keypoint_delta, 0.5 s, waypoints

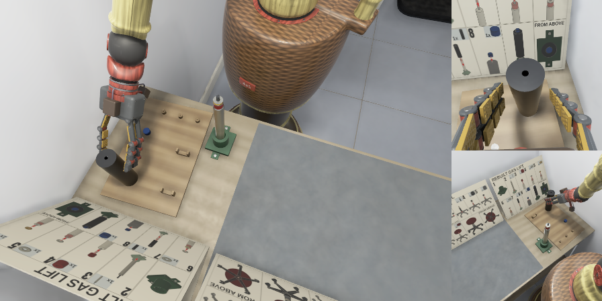R -292 619 256, -27 73 -63, -92 0 39, 74. Camera 752, -1 92 40, 100 1 0

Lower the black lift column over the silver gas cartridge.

R494519483500499501500499501
